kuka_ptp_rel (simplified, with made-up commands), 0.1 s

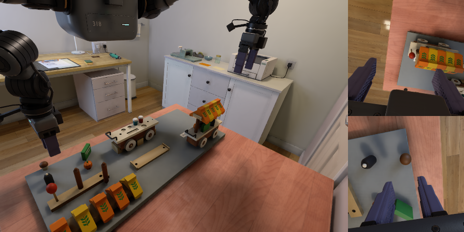R joints 95 78 -123 125 -66 -15 44, 309 -377 96, 0 0 -100, -100 1 0, 39. L joints 120 22 -129 72 -74 34 135, 603 238 331, 0 0 -100, 0 -100 0, 94. Torso joints 624. Base. Camera 839 -454 486, -54 67 -51, 74 66 9

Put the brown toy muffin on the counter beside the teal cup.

R: PTP_REL {A1 -0.21, A2 1.48, A3 0.01, A4 -0.83, A5 0.28, A6 0.14, A7 -2.28}
L: PTP_REL {A1 -0.01, A2 0.01, A3 0.03, A4 0.05, A5 0.01, A6 -0.02, A7 0.05}
